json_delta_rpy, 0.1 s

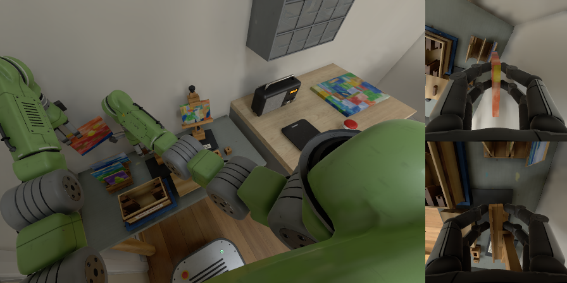R 612 33 142, -9 -2 -100, 99 7 -9, 25, tips 19 -20 146, 18 21 146, -18 21 146, -18 -20 146. L 667 231 303, 11 4 -99, 92 38 12, 10, tips 19 12 146, 18 -14 146, -18 -13 146, -18 13 146. Base. Camera 101 -33 786, 52 -28 -81, -47 -88 0

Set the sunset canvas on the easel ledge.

{"right": {"position": {"x": -3.3, "y": 1.0, "z": 12.7}, "rotation": {"roll": -0.1, "pitch": -0.2, "yaw": 1.2}, "grip": 0.42, "thumb": {"thumb_x": 0.0, "thumb_y": -4.8, "thumb_z": 0.0}, "index": {"index_x": 0.0, "index_y": 4.7, "index_z": 0.5}, "middle": {"middle_x": 0.0, "middle_y": 4.6, "middle_z": -0.1}, "ring": {"ring_x": 0.0, "ring_y": -4.2, "ring_z": 0.0}}, "left": {"grip": 0.00}}
